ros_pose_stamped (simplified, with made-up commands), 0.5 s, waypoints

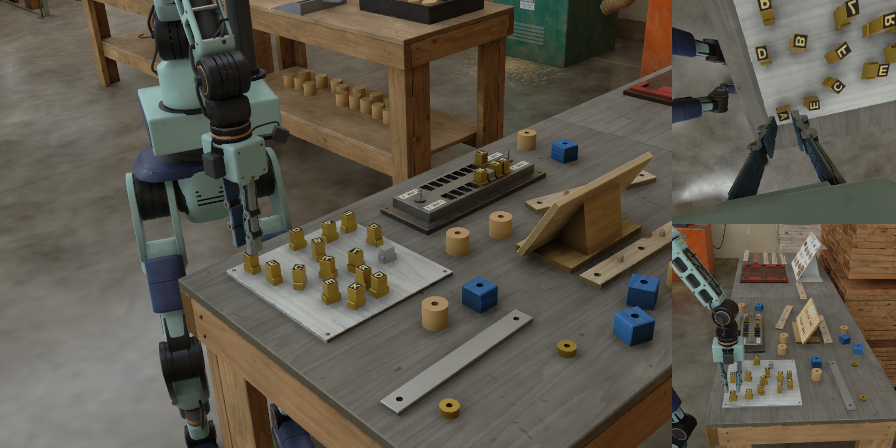R 468 2 68, 1 0 -100, 92 39 1, 27. Base. Camera 1637 -174 704, -85 24 -47, 31 95 -7
pose: {position: {x: 0.4684, y: 0.0020, z: 0.0675}, orientation: {x: 0.550, y: 0.835, z: 0.003, w: 0.002}}
gripper: {position: 0.0273}
base: {forward: 0.0000, left: 0.0000, turn_left: 0.000}

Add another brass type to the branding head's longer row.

pose: {position: {x: 0.4679, y: 0.0028, z: 0.0416}, orientation: {x: 0.551, y: 0.835, z: 0.002, w: 0.002}}
base: {forward: 0.0000, left: 0.0001, turn_left: 0.000}
